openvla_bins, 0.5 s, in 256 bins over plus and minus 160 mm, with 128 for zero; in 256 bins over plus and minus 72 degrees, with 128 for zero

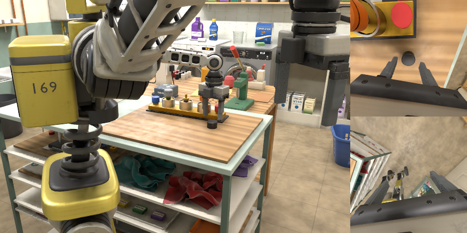R 214 -17 537, 0 94 34, 33 32 -89, 110. L 146 -7 1242, 1 94 34, 75 22 -62, 58. Base. Camera 482, 0 -94 -34

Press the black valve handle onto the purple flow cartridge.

128 128 128 128 128 128 255 127 152 137 128 128 128 133 128 128 128
